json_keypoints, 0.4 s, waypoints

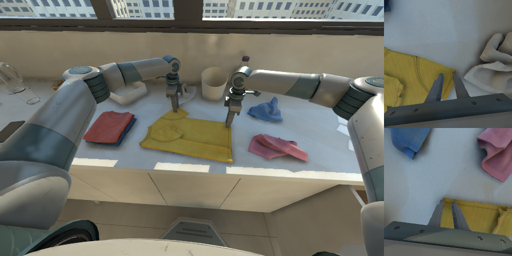R 643 -139 15, 0 0 -100, -100 8 0, 26. L 743 169 15, 0 0 -100, 100 -8 0, 30. Base. Head 6 47. Camera 135 8 517, 67 7 -74, 10 -99 0
{"right": {"points": [643.0, -139.3, 134.5, 666.1, -140.6, 14.5, 620.3, -137.0, 14.5]}, "left": {"points": [743.1, 169.7, 134.5, 767.6, 167.2, 14.4, 717.8, 171.0, 14.6]}, "base": [0.0, 0.0, 0.000], "head": [0.102, 0.829]}

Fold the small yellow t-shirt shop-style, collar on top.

{"right": {"points": [640.1, -138.7, 132.4, 658.1, -139.7, 12.4, 622.2, -136.9, 12.4]}, "left": {"points": [739.7, 169.9, 131.3, 758.8, 167.8, 11.2, 719.0, 170.8, 11.4]}}
